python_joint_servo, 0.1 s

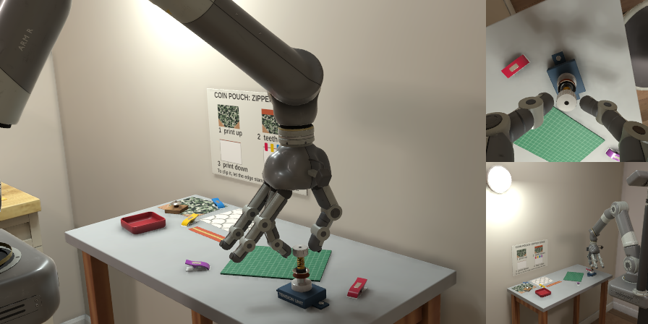R joints 20 24 -4 106 -13 58 163, 538 -203 105, 0 0 -100, -92 40 0, 33, tips 0 -29 176, 30 123 159, 0 27 178, -30 122 160. Torso joints 702. Base. Camera -153 -856 476, 64 73 -23, 74 -67 -6
arm.servo_j([0.341, 0.418, -0.076, 1.855, -0.225, 1.016, 2.842])
arm.gripper.move(0.033)
arm.move_thumb(0.000, -0.029, 0.176)
arm.move_index(0.030, 0.123, 0.159)
arm.move_middle(0.000, 0.027, 0.178)
arm.move_ring(-0.030, 0.122, 0.160)
torso.move(0.702)
base.move(0.000, 0.000, 0.000)

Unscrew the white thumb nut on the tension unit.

arm.servo_j([0.342, 0.418, -0.075, 1.854, -0.226, 1.016, 2.837])
arm.gripper.move(0.024)
arm.move_thumb(0.000, -0.024, 0.176)
arm.move_index(0.030, 0.125, 0.157)
arm.move_middle(0.000, 0.023, 0.178)
arm.move_ring(-0.030, 0.124, 0.157)
